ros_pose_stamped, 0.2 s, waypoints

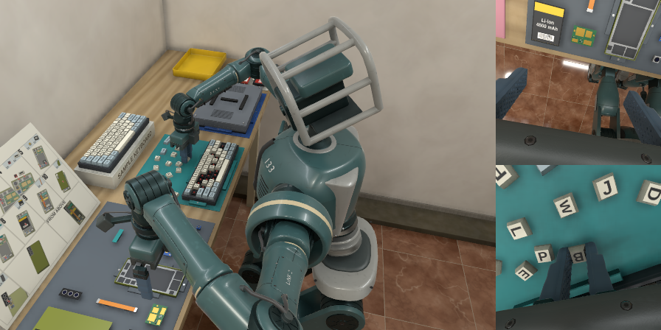R 444 -232 12, 0 0 -100, -21 -98 0, 18. L 289 344 205, 0 0 -100, 0 -100 0, 110. Base. Camera 35 795 887, 14 -76 -64, -97 -22 4
right_pose: {position: {x: 0.4444, y: -0.2325, z: 0.0120}, orientation: {x: 0.995, y: -0.104, z: 0.000, w: 0.001}}
right_gripper: {position: 0.0177}
left_pose: {position: {x: 0.2887, y: 0.3441, z: 0.2047}, orientation: {x: 1.000, y: 0.000, z: 0.001, w: 0.000}}
left_gripper: {position: 0.1100}
base: {forward: 0.0000, left: 0.0000, turn_left: 0.000}

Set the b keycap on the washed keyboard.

right_pose: {position: {x: 0.4437, y: -0.2316, z: 0.0230}, orientation: {x: 0.993, y: -0.117, z: 0.000, w: 0.001}}
right_gripper: {position: 0.0137}
left_pose: {position: {x: 0.2889, y: 0.3441, z: 0.2047}, orientation: {x: 1.000, y: 0.000, z: 0.001, w: 0.001}}
base: {forward: -0.0001, left: -0.0001, turn_left: 0.000}
